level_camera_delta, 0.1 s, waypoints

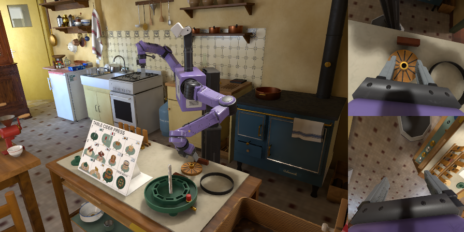R -251 372 1928, 0 100 0, 11 0 -99, 94. L 70 702 1214, 36 82 45, 78 -1 -62, 52. Base. Camera 794, -1 35 94, 100 4 0

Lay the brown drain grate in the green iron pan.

R500500500 L499535500 B500500500
